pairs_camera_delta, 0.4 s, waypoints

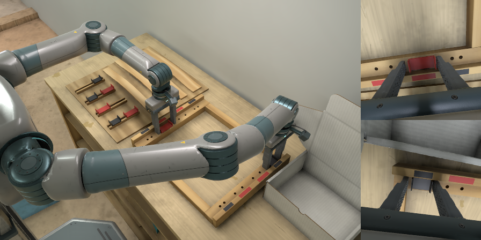R 330 147 1218, 5 70 71, -76 49 -43, 57. L -61 23 1366, 4 70 71, -76 49 -43, 71. Base. Camera 1033, -5 -70 -72

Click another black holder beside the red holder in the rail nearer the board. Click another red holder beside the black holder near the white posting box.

R: position x=-2 y=-3 z=-5 rotation rx=+0.1 ry=+0.1 rz=-0.1 | L: position x=-2 y=-2 z=-4 rotation rx=-0.2 ry=+0.1 rz=+0.0 grip=+1 | base forward=+0 left=+0 turn_left=+0.0
